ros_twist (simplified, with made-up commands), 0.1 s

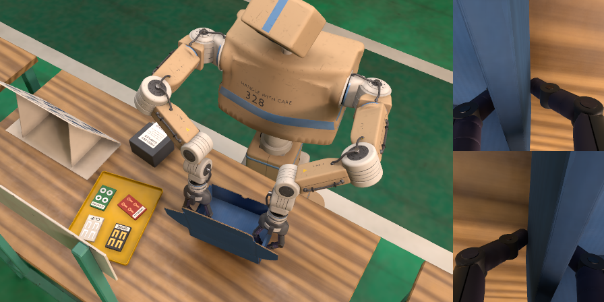R 458 -116 906, 24 6 -97, 0 100 6, 3, tips 0 -6 144, 0 14 144. L 457 126 904, 24 -6 -97, -1 100 -6, 3, tips 0 7 144, 0 -12 143. Base. Camera 1107 272 2333, -53 -23 -81, -40 92 0

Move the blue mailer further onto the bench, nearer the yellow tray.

right_twist: {linear: {x: -0.001, y: 0.006, z: -0.024}, angular: {x: -0.14, y: -0.07, z: -0.01}}
right_gripper: {position: 0.000}
right_thumb: {thumb_x: 0.000, thumb_y: 0.000, thumb_z: 0.000}
right_index: {index_x: 0.000, index_y: 0.000, index_z: 0.000}
left_twist: {linear: {x: 0.000, y: -0.002, z: -0.013}, angular: {x: 0.07, y: -0.11, z: 0.00}}
left_gripper: {position: 0.000}
left_thumb: {thumb_x: 0.000, thumb_y: 0.000, thumb_z: 0.000}
left_index: {index_x: 0.000, index_y: 0.000, index_z: 0.000}
cmd_vel: {linear: {x: -0.004, y: 0.003}, angular: {z: -0.01}}
